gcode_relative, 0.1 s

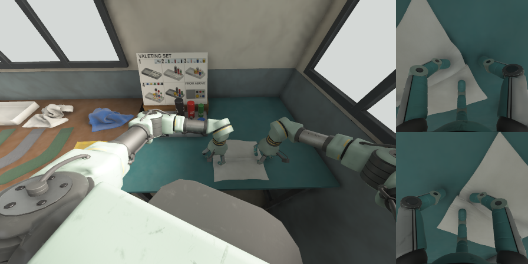R 548 -151 15, 0 1 -100, -37 93 1, 46, tips 0 -44 147, 21 13 147, -21 13 147. L 460 74 15, 0 0 -100, -36 93 0, 58, tips 0 44 147, 29 -17 146, -29 -18 146. Base. Head 22 50. Camera 97 29 652, 59 24 -77, 38 -93 0

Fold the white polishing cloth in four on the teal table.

T1 G91 G1 X0.0 Y0.0 Z0.0 A0.0 B0.0 C0.0 S43.5
T2 G91 G1 X0.0 Y0.0 Z0.0 A0.0 B0.0 C0.0 S50.8
T2 M100 (index) -7.1 4.3 0.8
T2 M100 (middle) 6.9 3.8 0.7
